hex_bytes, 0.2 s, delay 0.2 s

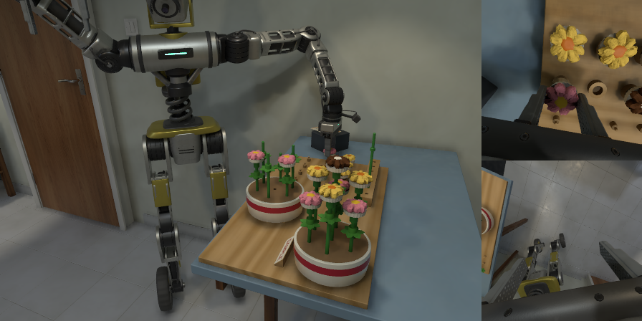R -433 20 885, 0 100 0, -98 0 -20, 110. L 316 502 1214, 0 100 0, -51 0 -86, 45. Base. Camera 572, -2 40 92, 100 4 0

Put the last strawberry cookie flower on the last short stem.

8008008008008008000007AE9D26C8800800800A0B800800800
